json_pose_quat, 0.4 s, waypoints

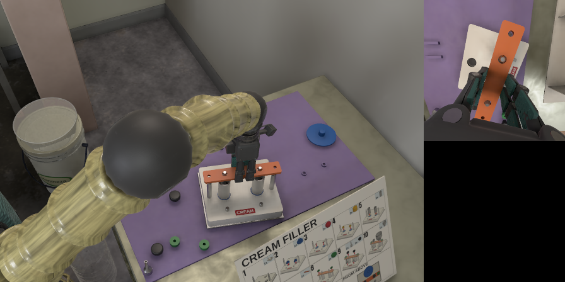R 646 -409 157, 0 0 -100, -70 -72 0, 36. Base. Camera 27 -761 1132, 51 38 -77, 59 -81 0
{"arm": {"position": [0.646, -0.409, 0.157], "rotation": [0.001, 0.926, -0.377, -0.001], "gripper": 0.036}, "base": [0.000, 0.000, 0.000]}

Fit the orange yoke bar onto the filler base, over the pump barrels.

{"arm": {"position": [0.647, -0.409, 0.133], "rotation": [-0.002, 0.926, -0.377, 0.000], "gripper": 0.027}}
